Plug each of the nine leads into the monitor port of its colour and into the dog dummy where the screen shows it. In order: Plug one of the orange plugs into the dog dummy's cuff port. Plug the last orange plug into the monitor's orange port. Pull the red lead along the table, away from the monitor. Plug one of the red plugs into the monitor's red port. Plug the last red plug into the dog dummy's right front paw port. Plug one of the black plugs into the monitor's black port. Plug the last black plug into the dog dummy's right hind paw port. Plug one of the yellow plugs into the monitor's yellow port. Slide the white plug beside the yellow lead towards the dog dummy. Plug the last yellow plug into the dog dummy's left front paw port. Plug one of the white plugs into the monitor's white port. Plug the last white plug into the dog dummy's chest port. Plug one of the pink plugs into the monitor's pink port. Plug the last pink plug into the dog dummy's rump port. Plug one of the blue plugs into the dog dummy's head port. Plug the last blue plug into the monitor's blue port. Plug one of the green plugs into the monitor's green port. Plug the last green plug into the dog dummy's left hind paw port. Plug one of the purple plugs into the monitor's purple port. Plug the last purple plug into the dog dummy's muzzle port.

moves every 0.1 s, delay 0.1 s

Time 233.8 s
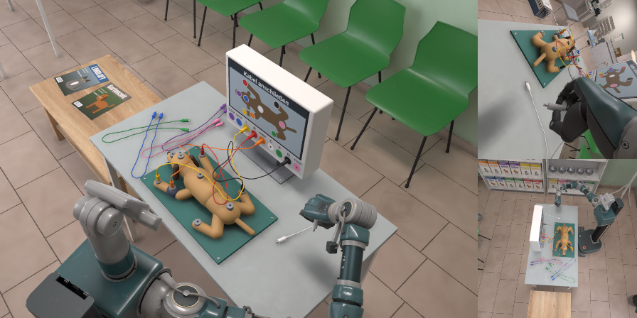C548 R561759423520592533413501550002t517534606i519558608m506545563r490543556l478542551e555741324

R490486515507488487500
R490488515506487487500
R490489516506487486500e502498511
R490490516506487486500e502497512
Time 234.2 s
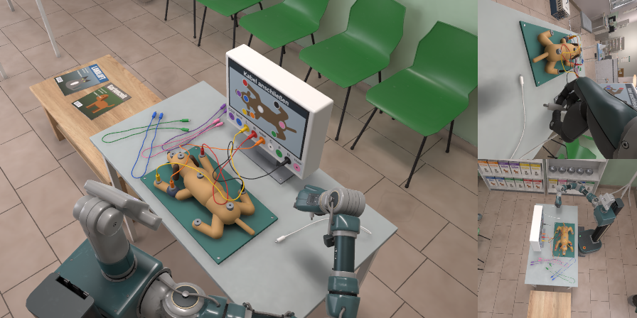C548 R558754430530583546407514534002t517534606i519558608m506545563r490543556l478542551e556741329

R490492517505487486500e502498513
R489494517504486486500
R489495518504486486500t499507497
R489496519503486486500
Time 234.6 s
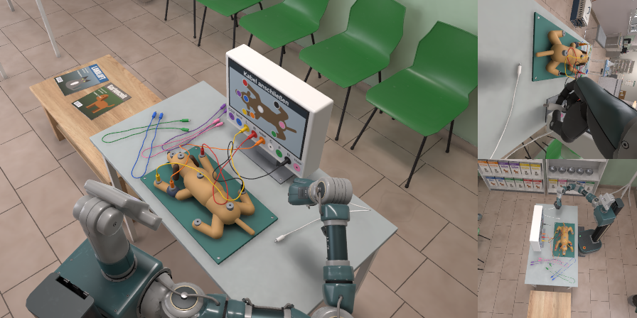C548 R554751438536573558407532518002t517534606i519558608m506545563r490543556l478542551e556740336

R490498519502486486500
R490499519502486486500
R489500520502486487500
R488500520501486487500
